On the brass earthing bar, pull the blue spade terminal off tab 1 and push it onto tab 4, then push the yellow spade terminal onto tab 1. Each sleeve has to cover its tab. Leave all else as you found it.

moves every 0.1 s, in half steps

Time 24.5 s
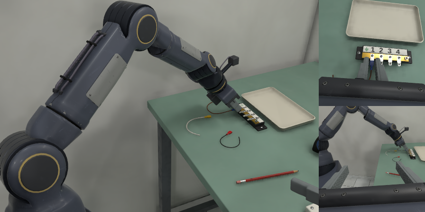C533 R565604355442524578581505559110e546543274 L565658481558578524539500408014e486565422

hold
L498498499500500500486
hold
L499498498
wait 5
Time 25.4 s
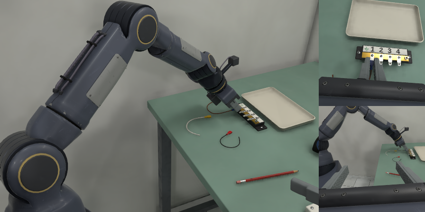C533 R565604355442524578581505559110e546543274 L565658481557578524539500408009e487565422

L493498498
L488498495
L484498494
L479500491
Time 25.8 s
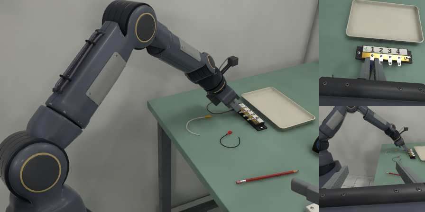C533 R566604355442524578581505559110e546543274 L564658481559577525539500408009e485565422

L474500488
L470498487
L474498488
hold
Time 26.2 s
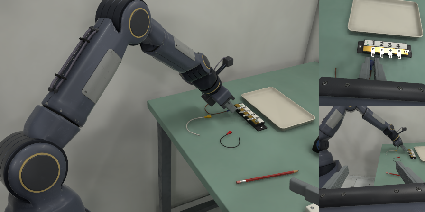C533 R565603354442524578581505559110e546543274 L560658479558578524539500408009e483563422

R502500499 L499500498
hold
L498500499
R498498499 L498498499
L499498488
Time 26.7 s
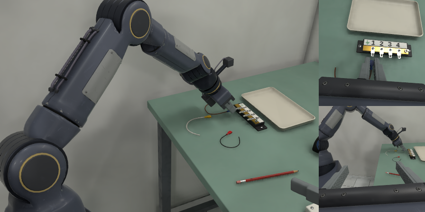C533 R565604355442524578581505559110e546543274 L560658479558578524539500408009e483563422

L501498471
L508498452
L519496441
L524498442
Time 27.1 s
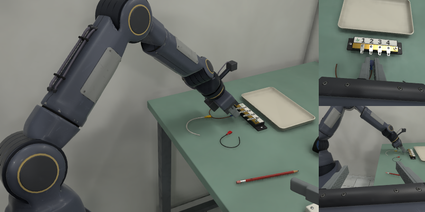C533 R565604355442524578581505559110e546543274 L562658471558578524539500408009e484560419

L526498452502500499500
L523500469
L517500487
L510498497
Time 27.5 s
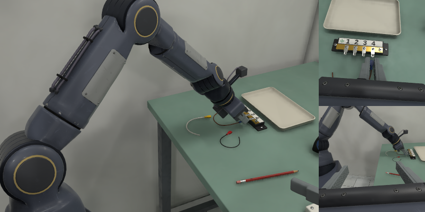C533 R565604354442524578581505559110e546543274 L567658464558578525539500408009e488559415

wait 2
L498498501
hold
L499500502
L501500504
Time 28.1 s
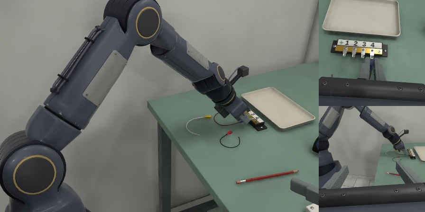C533 R565604354442524578581505559110e546543274 L568658465558578525539500408009e488559415

L503498503
L505498503
L507498502
L507498504
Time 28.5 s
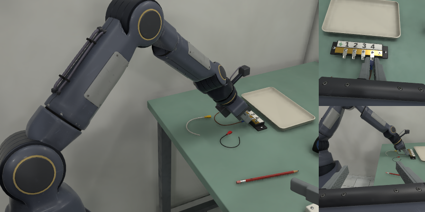C533 R565604354442524578581505559110e546543274 L569658465558578524539500408009e489560414

L510498506
L512498507
L512498507501500498500
L512498507
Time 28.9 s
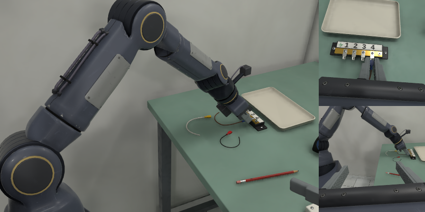C533 R565603354442524578581505559110e546543274 L570658465557579524538500408009e491561414

hold
hold
L517496508
L523494508
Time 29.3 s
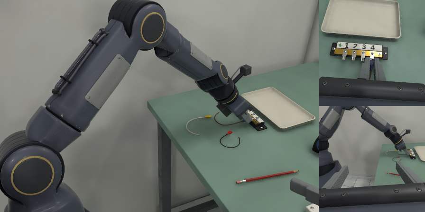C533 R565604354442524578581505559110e546543274 L570658465557579523538500408009e491561413

L525492510
L530492511
hold
L521492509
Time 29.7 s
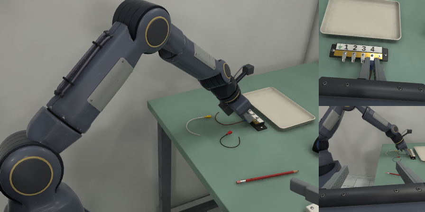C533 R565603354442524578581505559110e546543274 L571658466556580523539500408009e493562412

L514494507
L505496503
L498496501
L493498498
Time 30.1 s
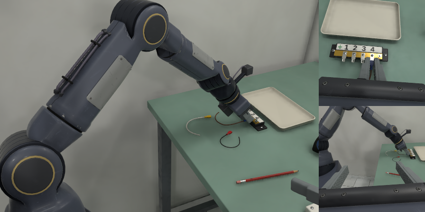C533 R566604355442524578581505558110e546543274 L571658466557578524539500408009e491561413

L493498498
R498498499
R498498499
L491498498
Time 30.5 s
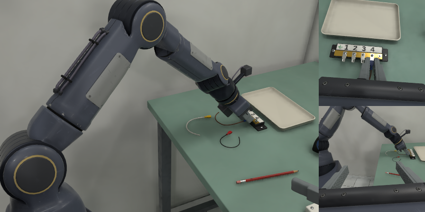C533 R566604355442524578581505559110e546543274 L571658466558577525539500408009e490561415

R496498499 L498498499500500500500
R498498499 L499498498
hold
hold
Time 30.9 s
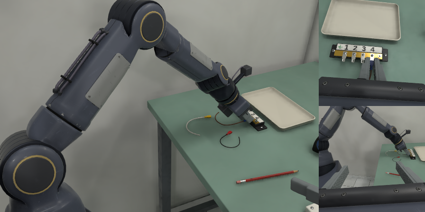C533 R565603355442524578581505559110e546543274 L571658466558577525539500408009e490561414

R498500499 L498498499500500500510
L498498499500500500504
hold
hold
hold
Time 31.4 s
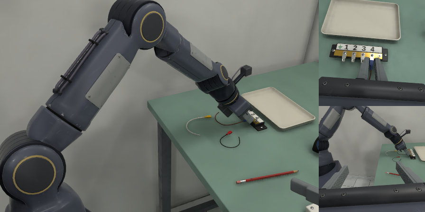C533 R565604354442524578581505559110e546543274 L571658466558577525539500408013e490561414

hold
hold
L484482496500500500517
L467466492
L443454497499506502500
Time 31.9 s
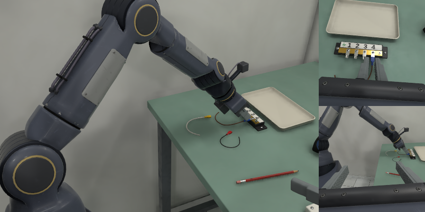C533 R565604354442524578581505559110e546543274 L567654465558577525539500408017e487558414

L425460506499512502500
L407474523499518502500
L399494533499522504500
L402506536499522504500
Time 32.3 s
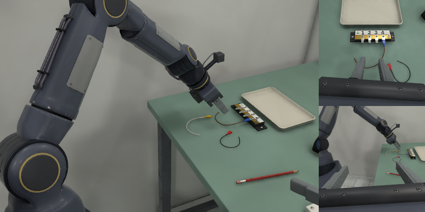C533 R565604354442524578581505559110e546543274 L548650470559579516526501403030e472552419

L410512534499520504500
L429512527499514502500
L449510520498508501500
L473506509
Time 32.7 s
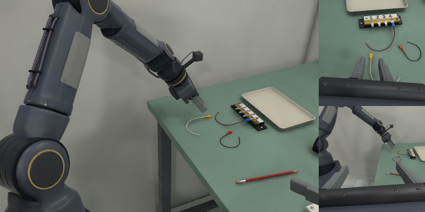C533 R565604355442524578581505559110e546543274 L535653475559580510518500402030e462553425

hold
hold
hold
hold
L510512499500500500488
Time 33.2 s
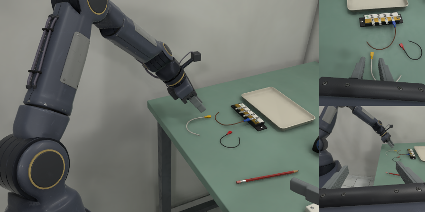C533 R565604355442524578581505559110e546543274 L535653475559580510518500402030e461553425

L521524503
L528532503500498500500
L528530503
L519524501
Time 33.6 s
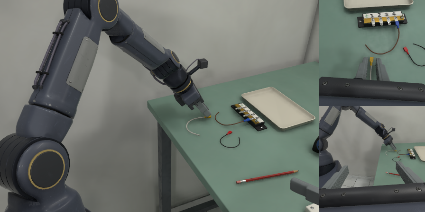C533 R565604355442524578581505559110e546543274 L540660476559580511518500402018e466558428

L511514501
L506510500
L506506498
L502504499
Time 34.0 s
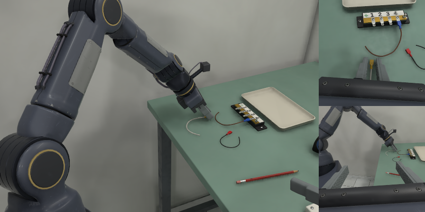C533 R565604355442524578581505559110e546543274 L542662476559580511518500402018e468560429

hold
hold
L499498498502500499482
hold
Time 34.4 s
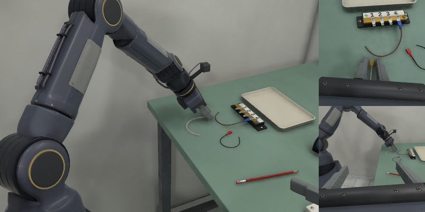C533 R565604355442524578581505559110e546543274 L542662476559580511518500402018e468561429

L499498498500500500500
hold
hold
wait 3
L500480500500498500500
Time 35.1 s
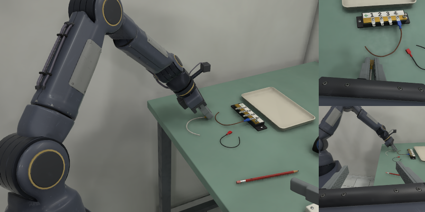C533 R565604355442524578581505559110e546543274 L542662476559580511518500402009e468561429

L506462498500496500500
L527448499501486498500
L548452502501476498500
L565480503501472498500
